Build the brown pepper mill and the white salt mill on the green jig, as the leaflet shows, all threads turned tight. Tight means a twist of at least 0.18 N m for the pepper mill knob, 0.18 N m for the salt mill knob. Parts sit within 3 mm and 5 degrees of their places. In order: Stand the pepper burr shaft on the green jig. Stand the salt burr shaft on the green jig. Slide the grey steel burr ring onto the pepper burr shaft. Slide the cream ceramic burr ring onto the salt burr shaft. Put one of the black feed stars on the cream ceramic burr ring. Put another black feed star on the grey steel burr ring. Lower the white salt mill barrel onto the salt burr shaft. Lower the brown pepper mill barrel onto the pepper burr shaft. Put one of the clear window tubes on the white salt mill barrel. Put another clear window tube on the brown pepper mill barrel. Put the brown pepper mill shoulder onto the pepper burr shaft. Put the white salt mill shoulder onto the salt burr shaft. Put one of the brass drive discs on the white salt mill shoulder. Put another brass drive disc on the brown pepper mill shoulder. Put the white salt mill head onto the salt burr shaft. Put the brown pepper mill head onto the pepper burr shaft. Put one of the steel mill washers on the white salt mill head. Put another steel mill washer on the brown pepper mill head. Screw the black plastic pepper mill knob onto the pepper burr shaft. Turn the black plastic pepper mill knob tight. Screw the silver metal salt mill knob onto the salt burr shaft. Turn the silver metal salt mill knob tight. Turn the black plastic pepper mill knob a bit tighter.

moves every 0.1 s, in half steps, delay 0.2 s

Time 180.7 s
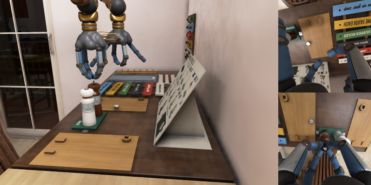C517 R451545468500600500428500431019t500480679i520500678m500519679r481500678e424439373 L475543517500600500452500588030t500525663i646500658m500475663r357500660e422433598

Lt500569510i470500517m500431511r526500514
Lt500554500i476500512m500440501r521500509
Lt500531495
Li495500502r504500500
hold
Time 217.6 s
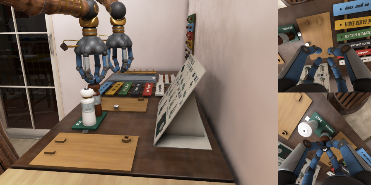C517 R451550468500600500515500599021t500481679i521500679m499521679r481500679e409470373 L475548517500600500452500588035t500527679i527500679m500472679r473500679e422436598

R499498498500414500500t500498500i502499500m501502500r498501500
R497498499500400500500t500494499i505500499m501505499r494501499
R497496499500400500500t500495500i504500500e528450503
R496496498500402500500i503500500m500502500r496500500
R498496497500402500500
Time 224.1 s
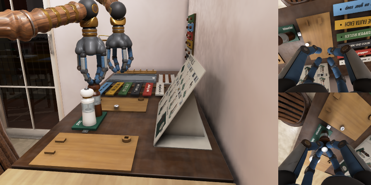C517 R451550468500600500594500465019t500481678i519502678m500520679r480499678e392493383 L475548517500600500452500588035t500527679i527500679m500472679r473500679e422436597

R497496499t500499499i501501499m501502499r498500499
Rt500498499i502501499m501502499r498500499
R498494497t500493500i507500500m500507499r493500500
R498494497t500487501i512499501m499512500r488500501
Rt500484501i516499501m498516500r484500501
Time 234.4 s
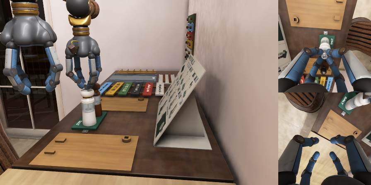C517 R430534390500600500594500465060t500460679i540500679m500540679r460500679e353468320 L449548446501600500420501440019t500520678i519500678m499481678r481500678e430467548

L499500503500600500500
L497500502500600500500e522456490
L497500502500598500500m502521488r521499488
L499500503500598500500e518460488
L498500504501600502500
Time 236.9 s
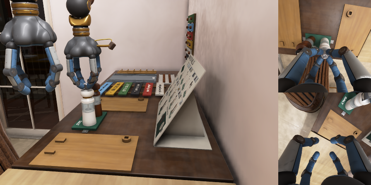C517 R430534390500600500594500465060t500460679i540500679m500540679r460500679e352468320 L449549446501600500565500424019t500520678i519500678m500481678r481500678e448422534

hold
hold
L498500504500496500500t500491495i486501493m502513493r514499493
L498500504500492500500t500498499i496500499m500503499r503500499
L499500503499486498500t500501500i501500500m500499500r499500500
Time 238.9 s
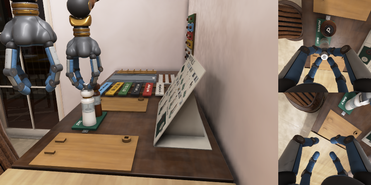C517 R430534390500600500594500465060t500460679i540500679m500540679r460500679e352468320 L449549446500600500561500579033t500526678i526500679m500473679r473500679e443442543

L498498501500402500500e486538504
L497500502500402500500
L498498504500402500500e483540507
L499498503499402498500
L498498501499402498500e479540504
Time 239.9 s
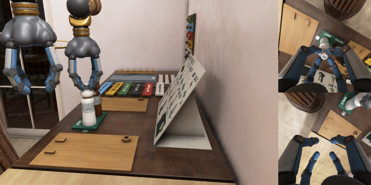C517 R430534390500600500594500465060t500460679i540500679m500540679r460500679e352468320 L448549446500600500406500533033t500526678i526500679m500473679r473500679e432464548

L498498501499398498500e468548492
L497498502500398500500
L497498502500396500500e464548485
L497500502500396500500
L498500501501426497500e474532486
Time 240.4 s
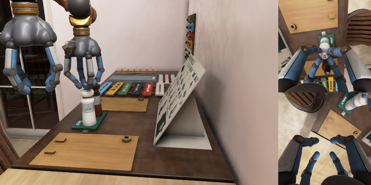C517 R430534390500600500594500465060t500460679i540500679m500540679r460500679e352469320 L449549446500600500420500440033t500526678i526500679m500473679r473500679e423478547

L497500502501470497500
L499498503
L499500503500500500500
hold
L497498502i499500500m500501500r501500500
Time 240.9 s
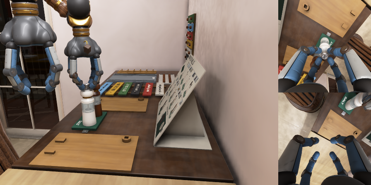C517 R430534390500600500594500465060t500460679i540500679m500540679r460500679e353469320 L449549446500600500462500407033t500526678i526500679m500473679r473500679e417485546

Lt500496500i495500500m500505500r504500500
hold
Lt500496500i495500500m500506500r505500500
Lt500496500i494500499m500506499r505500500
Lt500496500i497500499m500506499r505500500
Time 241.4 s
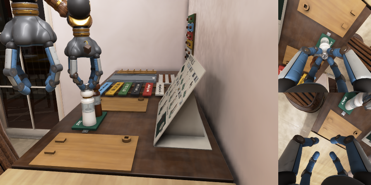C517 R430534390500600500594500465060t500460679i540500679m500540679r460500679e353469320 L449549446500600500462500407027t500523678i523500679m500477679r476500679e417485545

Lt500499500m500503499r501500500
Lt500494496i489500494m500511494r509500494
Lt500489493i482500490m500517490r516500490
Li483500491r515500491
L498498501500502500500t500490495m501515492r514499493
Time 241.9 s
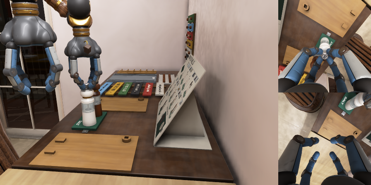C517 R430534390500600500594500465060t500460679i540500679m500540679r460500679e353469320 L449549446500600500462500407022t500521679i521500679m500480679r479500678e417485545

L498498501500532500500i485501492
L497498502500574500500e532462508
L499500503500598500500i484501491m501516491r515499492
L499500503500604500500t500488494i482501490m501518490r517499491e542446509
L497498502500606500500t500486492i479502488m502521487r520499488
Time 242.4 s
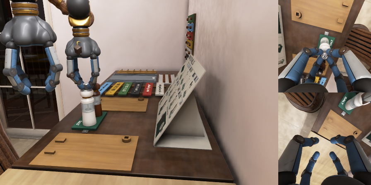C517 R430534390500600500594500465060t500460679i540500679m500540679r460500679e353468320 L448549446500600500431501428020t500521678i520499678m499481679r480501678e420482546

L497498502500606500500e537446502
L499498503499604503500r520498488
L499498503501602502500m503521488e531450496
L498498504500600500500
L498498504500600500500e526454492
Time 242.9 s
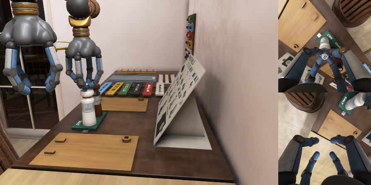C517 R430534390500600500594500465060t500460679i540500679m500540679r460500679e352468320 L449549446500600500402500519020t500520678i519499678m499481678r480501678e431467548

L499498503500600500500
L498498501501600502500e524454489
L498498501501600502500
L499498503500600500500e518460488
L498498504500600500500
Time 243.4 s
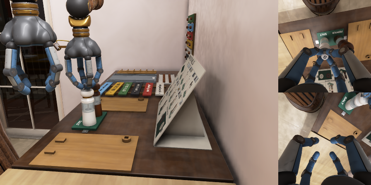C517 R430534390500600500594500465060t500460679i540500679m500540679r460500679e352469320 L449549446500600500460500591020t500520678i519499678m499481678r480501678e438454547

L498498504500598500500i480503489r520497489e516462487
L498498501500596500500
L498498501500596500500e513464484
L499498503500596500500
L499498503500596500500e511468483
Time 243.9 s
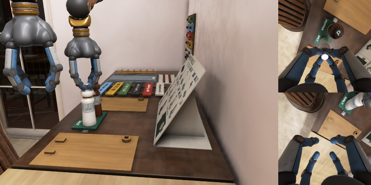C517 R430534390500600500594500465060t500460679i540500679m500540679r460500679e352469320 L449549446500600500550500587020t500520678i519500678m499481678r480501678e442444544

L497500502500596500500
L498498504500596500500
L498498504500594500500e509472485
L499498503500594500500
L498498501500596500500e507476481
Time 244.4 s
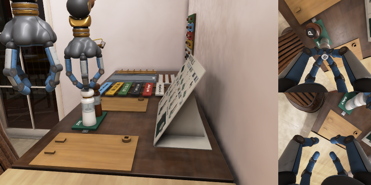C517 R430534390500600500594500465060t500460679i540500679m500540679r460500679e352468320 L448549446500600500599500513020t500520678i519500678m499481678r480501678e445435541

L498498501500596500500
L497498502500596500500e505478485
L497498502500596500500i479503488m504521488
L499498503500592500500e504478488
L499498503500562500500
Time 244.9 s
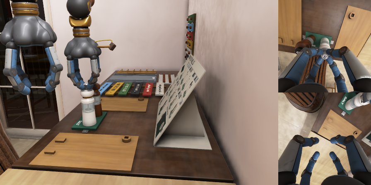C517 R430534390500600500594500465060t500460679i540500679m500540679r460500679e353469320 L448549446500600500570500429020t500520678i519500678m499481678r480501678e447428537

L498498501500524500500
Lt500487493i481503489m501519489r518498490
Lt500491495i486503493m501514493r513498493
Lt500492496i488502494m501512494r511498494
L498498504499498498500t500496499i495501498m500505498r505499498
L498500504499496498500t500500499i500500499m500500499r500500499
L498500501498488501500t500501500i501500500m500499500r499500500
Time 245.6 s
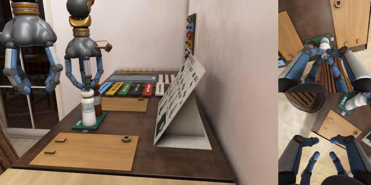C517 R430534390500600500594500465060t500460679i540500679m500540679r460500679e353469320 L449549446500600501540500408020t500521678i520500679m501481679r480500678e447424535

L498500501498480501500t500502499i501500499m500499499r499500499
L498500504500456500500t500502500i502500500m500498500r498500500
L498498504500426500500t500503500i503500500m500497500r497500500e497516507
L497498502500408500500i503500500m500497500
L498498501500406500500i503500500m500496500r498500500
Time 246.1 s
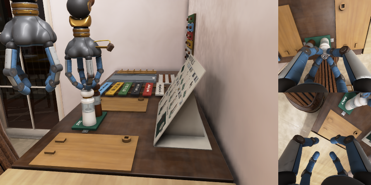C517 R430534390500600500594500465060t500460679i540500679m500540679r460500679e353469320 L449549446500600500557500418025t500523678i522500678m501478678r478500678e447426536

L498500501500406500500t500501500m499497500r498500500e494526506
L498498504500406500500i502500500
L498498504500406500500
L497500502499404498500e493530507
L498498501499404498500
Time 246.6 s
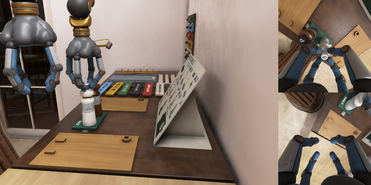C517 R430534390500600500594500465060t500460679i540500679m500540679r460500679e352468320 L449549446500600500600500493032t500526678i526500679m500474679r474500678e446432539

L498498501500402500500t500501500e492530505
L498500504500402500500
L498498501500402500500e488536508
L497498502500402500500
L497498502500402500500e487534506
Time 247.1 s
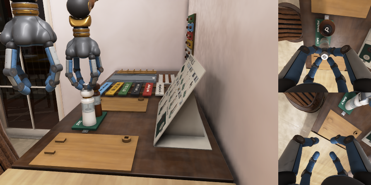C517 R430534390500600500594500465060t500460679i540500679m500540679r460500679e352468320 L449549446500600500565500576033t500527678i527500679m500474679r474500678e443441543

L497500502500402500500
L499500503500402500500e486538507
L499500503499402498500
L497498502499402498500e482540505
L498498501500402500500
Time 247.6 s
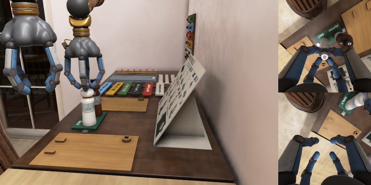C517 R430534390500600500594500465060t500460679i540500679m500540679r460500679e352469320 L449549446500600500477500597034t500527678i527500679m500474679r474500678e439451546

L498498501500402500500e479542502
L497500502500402500500
L498498501499400498500e474546500
L498500504499398498500
L498500504500396500500e471548495
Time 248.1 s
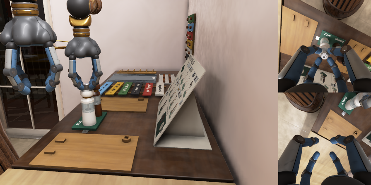C517 R430534390500600500594500465060t500460679i540500679m500540679r460500679e352469320 L449549446500600500408500539034t500527678i527500679m500474679r474500678e433463548

L497500502500396500500
L498498501499398498500e467548490
L497498502499398498500
L497498502500394500500e464548485
L497500502500414500500
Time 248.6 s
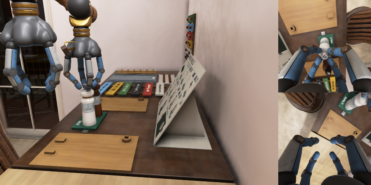C517 R430534390500600500594500465060t500460679i540500679m500540679r460500679e352468320 L449549446500600500417500444034t500527678i527500679m500474679r474500678e424476548

L499500503502456499500
hold
L498498501
hold
Lt500496500i496500500m500505500r503500500
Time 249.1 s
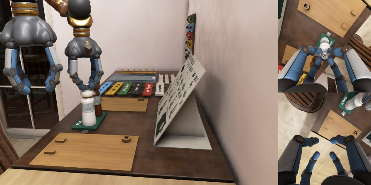C517 R430534390500600500594500465060t500460679i540500679m500540679r460500679e353469320 L449549446500600500464500407034t500527678i527500679m500474679r474500678e418485545

hold
Lt500496500i496500500m500505500r504500500
Lt500496500i495500500m500505500r504500500
Lt500496500i495500500m500505500
Lt500498501i495500500m500501500r504500501
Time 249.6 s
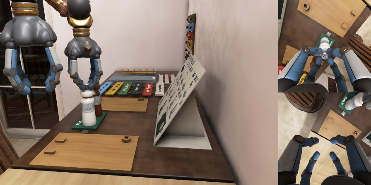C517 R430534390500600500594500465060t500460679i540500679m500540679r460500679e353469320 L449549446500600500463500407026t500523678i523500679m500478679r477500678e418485545

Lt500498499i497500498m500504498r502500499
Lt500493496i489500494m500513493r511500494
Lt500487492i481500488m500521488r518500488
Lt500485491i478500487m500523486r521500487
L498498501499520498500t500486492i479500488m500522487r519500489
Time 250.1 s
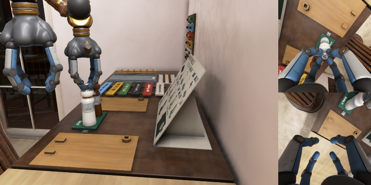C517 R430534390500600500594500465060t500460679i540500679m500540679r460500679e353469320 L449549446500600500463500407021t500521679i520500679m500480679r480500678e418485545

L498498501499562498500e529466507
L498500504500594500500
L498500504501604502500e540446507
L498498501501604502500
L499500503498604501500e537446502
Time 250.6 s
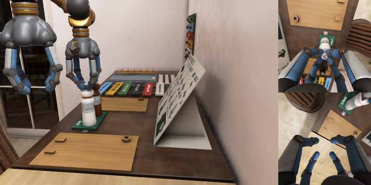C517 R430534390500600500594500465060t500460679i540500679m500540679r460500679e353469320 L448549446501600500422501437019t500520678i519500678m500481678r480500678e423479547

L498500504498602501500
L498498504500600500500e531452496
L497498502501600502500
L499500503501600502500e528452491
L499498503500600500500
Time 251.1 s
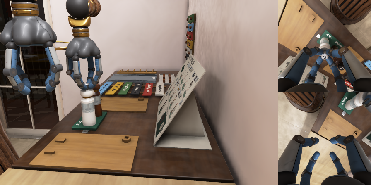C517 R430534390500600500594500465060t500460679i540500679m500540679r460500679e352469320 L449549446501600500405501530019t500520678i519500678m500481678r480500678e432465548

L499498503500600500500e522456490
L497500502500600500500
L498500501500600500500e520458487
L499498503501600502500
L499500503500600500500e516462485
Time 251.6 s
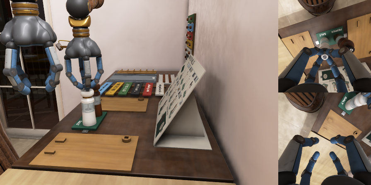C517 R430534390500600500594500465060t500460679i540500679m500540679r460500679e352468320 L448550446501600500470500595019t500520678i519500678m500481678r480500678e439453546

L498500501500598500500
L498498504500596500500
L498500504500596500500e512468485
L499500503500596500500
L498500501500596500500
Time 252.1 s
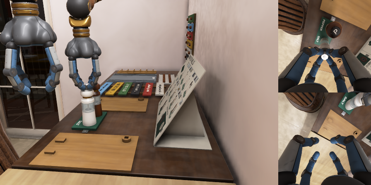C517 R430534390500600500594500465060t500460679i540500679m500540679r460500679e353469320 L449550446500600500559500581019t500520678i519500678m500481678r480500678e443442544

L498498501500596500500e509468485
L498500504500596500500
L499500503500596500500
L497498502500596500500e506476484
L498498501499596498500
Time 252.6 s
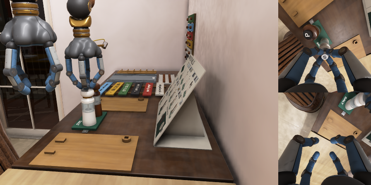C517 R430534390500600500594500465060t500460679i540500679m500540679r460500679e352468320 L449550446500600500600500502019t500520678i519500678m500481678r480500678e445433540

L499500503500596500500e505478482
L499500503500596500500
L498500501500596500500e504480488
L497498502500578500500
L498498504500540500500i480500489m501521488r519499489
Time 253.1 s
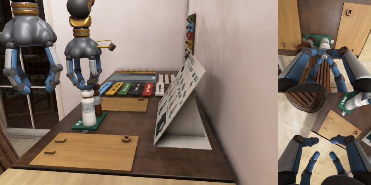C517 R430534390500600500594500465060t500460679i540500679m500540679r460500679e352468320 L449550446500600500562500421019t500520678i519500678m500481678r480500678e447427536

hold
hold
L498500501
L498500501500498500500t500492496i489500494m500512494r511500495
L498498501500496500500t500499500i499500500m500501500r501500500
L498500501499490498500t500501500i501500500m500499500r499500500
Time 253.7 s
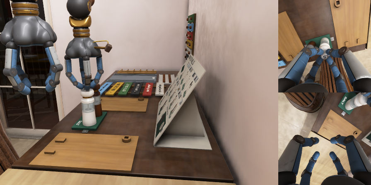C517 R430534390500600500594500465060t500460679i540500679m500540679r460500679e353469320 L449550446500600500539500408019t500520678i519500678m500481679r480500678e447424535

L498500504499484498500t500502500i501500500m500499500r499500500
L498500504500466500500t500502499i502500499m500499499r498500499e494530513
L497500502498436501500t500502499i502500499m500498499r498500499e489552524
L498500504500414500500t500503499i504500499m500496499r496501499
L498498501500406500500t500502500i503500500r497500500
